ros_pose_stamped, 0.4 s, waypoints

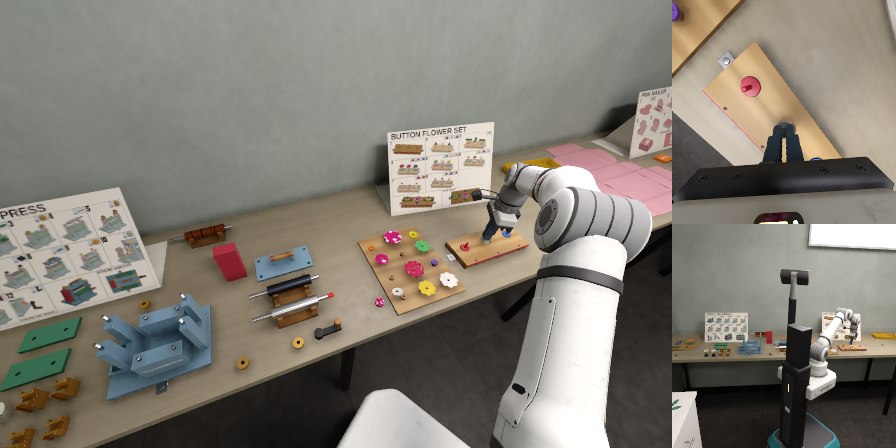R 733 149 55, -1 0 -100, 91 42 0, 5. Base. Head 38 45. Camera -12 199 675, 55 43 -71, 61 -79 0
pose: {position: {x: 0.7332, y: 0.1492, z: 0.0552}, orientation: {x: -0.537, y: -0.843, z: 0.000, w: 0.004}}
gripper: {position: 0.0052}
base: {forward: 0.0000, left: 0.0000, turn_left: 0.000}
head: {pan: 0.657, tilt: 0.794}

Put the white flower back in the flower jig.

pose: {position: {x: 0.7402, y: 0.1449, z: 0.0515}, orientation: {x: -0.537, y: -0.843, z: 0.000, w: 0.004}}
gripper: {position: 0.0003}
base: {forward: 0.0002, left: 0.0000, turn_left: 0.000}
